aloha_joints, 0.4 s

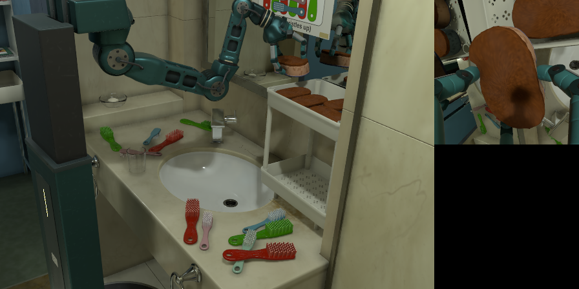R joints 14 62 104 -26 -101 -163, 618 -200 442, 41 -21 -89, -57 70 -43, 79, tips 0 -47 152, 43 25 153, -41 23 153. Torso joints 665. Base. Camera -522 -1216 855, 57 70 -43, 78 -63 3
[0.249, 1.083, 1.815, -0.446, -1.766, -2.846, 0.53, 0.000, -0.047, 0.152, 0.043, 0.025, 0.153, -0.041, 0.023, 0.153, 0.665, 0.000, 0.000, 0.000]

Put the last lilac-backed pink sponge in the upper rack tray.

[0.415, 1.285, 1.388, -0.361, -1.655, -2.715, 0.44, 0.000, -0.042, 0.152, 0.037, 0.021, 0.152, -0.035, 0.021, 0.152, 0.665, 0.000, 0.000, 0.000]
